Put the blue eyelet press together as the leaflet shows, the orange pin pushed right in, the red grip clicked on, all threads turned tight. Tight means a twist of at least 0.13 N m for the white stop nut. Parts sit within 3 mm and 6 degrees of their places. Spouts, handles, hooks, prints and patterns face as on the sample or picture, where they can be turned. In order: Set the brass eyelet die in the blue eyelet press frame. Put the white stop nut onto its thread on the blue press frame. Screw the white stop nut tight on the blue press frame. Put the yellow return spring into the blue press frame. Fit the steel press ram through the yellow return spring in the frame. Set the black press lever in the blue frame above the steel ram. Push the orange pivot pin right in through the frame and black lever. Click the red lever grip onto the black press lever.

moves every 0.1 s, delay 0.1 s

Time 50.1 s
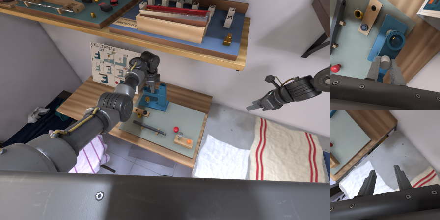C557 R609640346477593529578500562044e651566272 L481659389500600500517500598023e454600319 E502557

L499500500501562500500
L499500500501563500500
L499500500501563500500
L499500501501563500500e497480510
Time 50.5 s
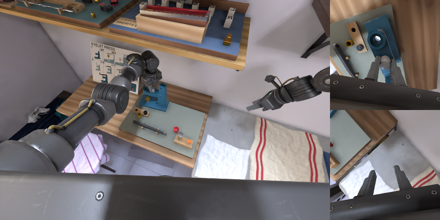C557 R609640346477593529578500562044e651566272 L481659389500600500583500555023e451592323 E502557

L499500501500563500500
L499500501500563500500
L500500501500564500500
L500500500500563500500
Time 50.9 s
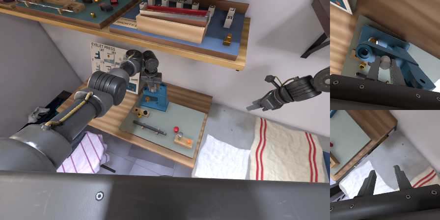C557 R609640346477593529578500562044e651566272 L480659390500600500597500477023e451584327 E502557

L500500500500551500500
L500500500500529500500
hold
hold
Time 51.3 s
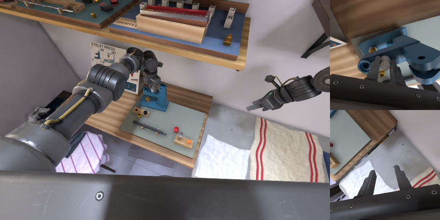C557 R609640346477593529578500562044e651566272 L480659389500600500563500423023e452580328 E502557

hold
L500500500500500500511
hold
hold
hold
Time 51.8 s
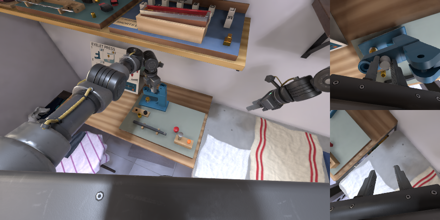C557 R609640346477593529578500562044e651566272 L480659389500600500562500421034e452580329 E502557

L500500500500487500500
L499500500500466500500e497509497
L499500500500447500500
L499500500500438499500
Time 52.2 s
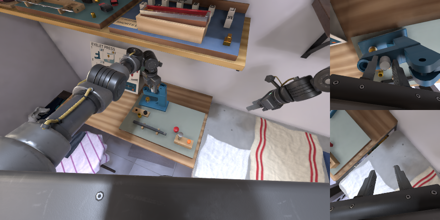C557 R609640346477593529578500562044e651566272 L481659389500600500574500433034e452581328 E502557

L500500500500436499500
L500500500500436500500
L500500500500436500500e501521491
L500500499500436500500
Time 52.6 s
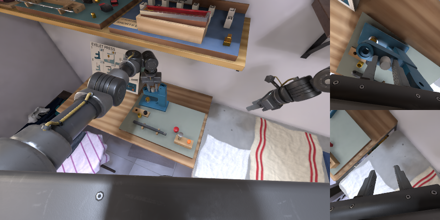C557 R609640346477593529578500562044e651566272 L480659389500600500600500507034e451586326 E502557

L500500499500437500500
L499500500500437500500
L499500500500437500500
L499500499500437500500
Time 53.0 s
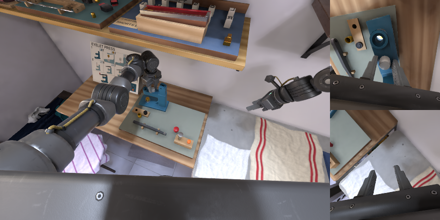C557 R609640346477593529578500562044e651566272 L480659389500600500562500578034e452595322 E502557

L501500499500437500500
L501500500500436500500
L500500500500436500500
L500500500500436500500
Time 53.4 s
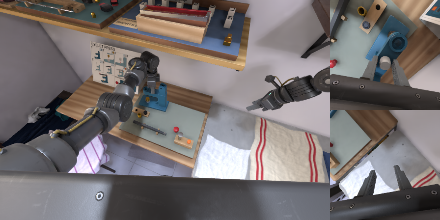C557 R609640346477593529578500562044e651566272 L480659389500600500485500599034e455601318 E502557

L500500500500437500500
L500500500500437500500
L500500500500437500500
L500500500500438500500
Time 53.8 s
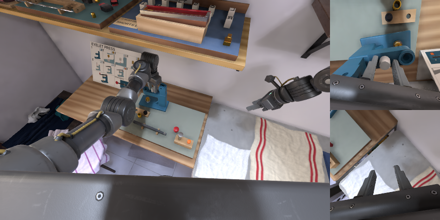C557 R609640346477593529578500562044e651566272 L480659389500600500417500555034e457603315 E502557

L500500500500438500500
L500500500500437500500
L500500500500437500500
L500500499500436500500
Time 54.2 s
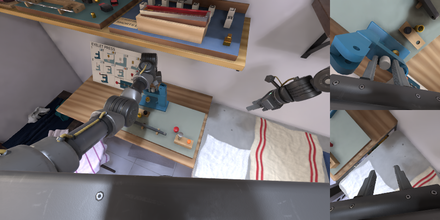C557 R609640346477593529578500562044e651566272 L481659389500600500402500478034e460602315 E502557

L500499500500437500500
L500499500500437500500
L499500500500437500500
L500500500500437500500
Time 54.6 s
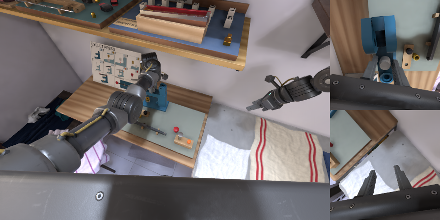C557 R609640346477593529578500562044e651566272 L480659389501600500451500413034e465597317 E502557

L500500500499450500500
L500499500499471500500
hold
hold
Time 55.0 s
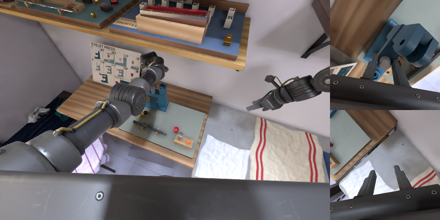C557 R609640346477593529578500562044e651566272 L480659389500600500514500401034e468590319 E502557

L500500500501500500485
hold
L500500499500500500500
hold
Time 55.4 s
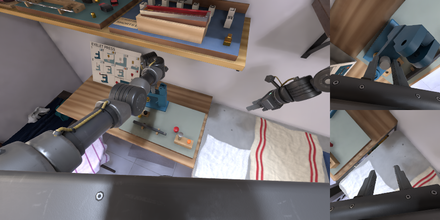C557 R609640346477593529578500562044e651566272 L481659389500600501515500401025e468590319 E502557

hold
L499500500500500500493
L499500500500513500504
L499500500500535500500
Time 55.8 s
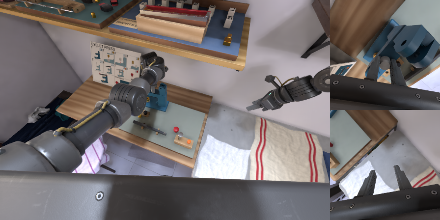C557 R609640346477593529578500562044e651566272 L480659389500600500515500401024e468590319 E502557

L499500500500554501500
L499500500500562501500
L499500500500564501500
L499500500501564501500
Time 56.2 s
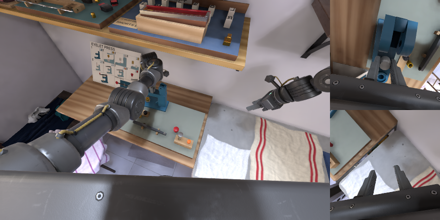C557 R609640346477593529578500562044e651566272 L480659389500600500459500409024e466595317 E502557

L499500500501564501500
L499500500501565501500
L499500500501565501500
L499500500501564501500
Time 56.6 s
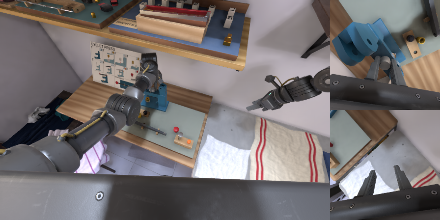C557 R609640346477593529578500562044e651566272 L480659389500600500405500468024e461601315 E502557

L499499500501563501500
L499499500501564501500
L499499500501565500500
L499499500501564500500
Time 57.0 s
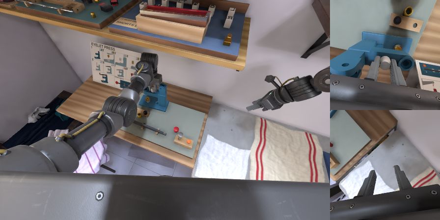C557 R609640346477593529578500562044e651566272 L480659389500600499412501548024e458603315 E502557

L499499500501564500500
L499499500502564500500
L499499500502564500500
L499499500501565500500
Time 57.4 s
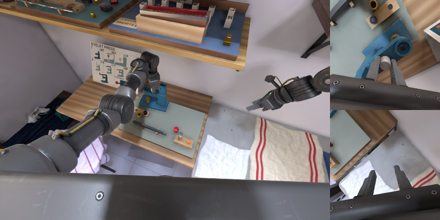C557 R609640346477593529578500562044e651566272 L480659389500600499476501597024e455601317 E502557

L499499500501565500500
L499499500501564500500
L500499500501564500500
L500499500501565500500e495480511
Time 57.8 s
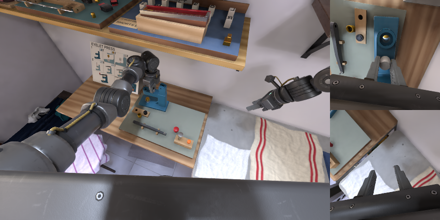C557 R609640346477593529578500562044e651566272 L480659389500600499555501583024e452595322 E502557

L500499500500567500500
L500499499500567500500
L500499499500567500500
L500499498500566500500
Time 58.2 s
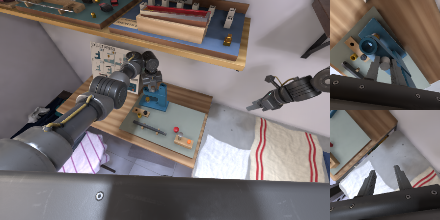C557 R609640346477593529578500562044e651566272 L480660390500600501599500517025e451587326 E502557

L499499499500567500500e502487505
L499499499500566500500
L499499500500554501500
L499499500500532501500
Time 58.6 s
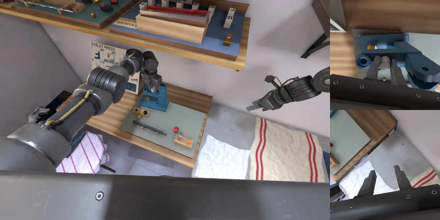C557 R609640346477593529578500562044e651566272 L480660389501600501579500439025e451582328 E502557

hold
hold
hold
L499499499500502500511
hold
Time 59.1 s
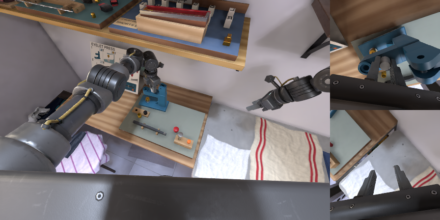C557 R609640346477593529578500562044e651566272 L480660389500600500561500420023e452580328 E502557

hold
hold
L500500500500497500500
L500500500500478500500
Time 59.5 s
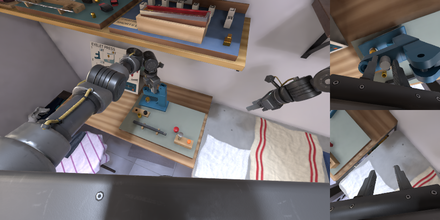C557 R609640346477593529578500562044e651566272 L480659389500600500560500420034e452581328 E502557

L501500500500460500500
L500500500500465500500
L500500500500482500500
L499500500500496500500
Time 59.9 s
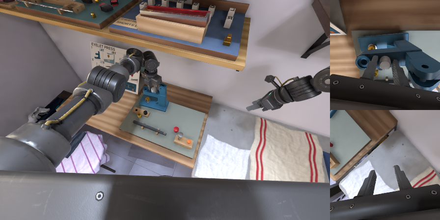C557 R609640346477593529578500562044e651566272 L480659389500600500584500446034e451582328 E502557

hold
L500500500
Le498509497
Le497518494
